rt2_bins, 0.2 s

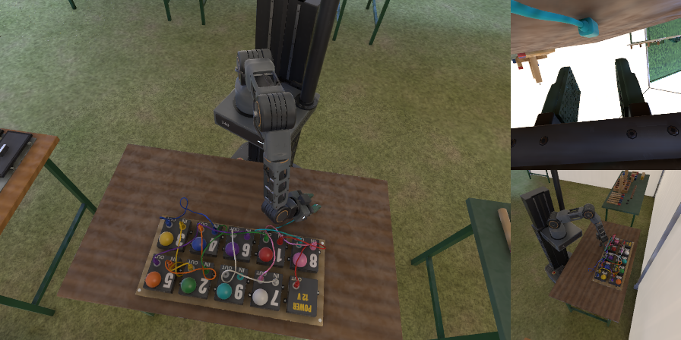R 243 379 60, -74 44 -51, -51 -86 1, 40. Base. Camera 785 444 1058, -46 -27 -84, -54 84 3

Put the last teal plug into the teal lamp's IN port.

0 124 131 112 129 129 127 182 128 128 128
